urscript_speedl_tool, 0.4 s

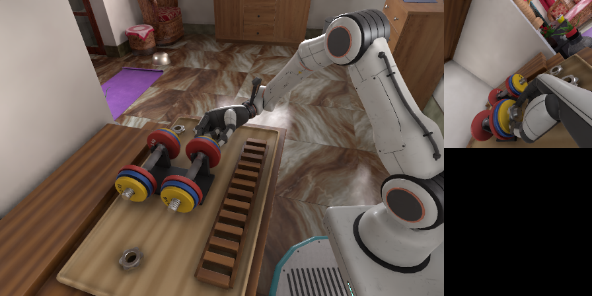R -64 512 632, -32 17 -93, -94 11 34, 21, tips 18 36 175, 23 94 177, 9 62 100, -14 57 90, -30 56 81. Base. Camera 596, -3 65 76, 100 4 0

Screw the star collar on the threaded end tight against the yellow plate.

speedl(in_tool([-0.004, 0.002, 0.001, 0.09, -0.03, 0.54]), a=5)
rq_move(245)
set_thumb([0.002, 0.005, -0.001])
set_index([0.001, -0.011, -0.003])
set_middle([0.000, 0.000, -0.014])
set_ring([-0.002, 0.002, -0.014])
set_little([-0.001, 0.003, -0.011])
set_base([0.000, 0.000, 0.000])
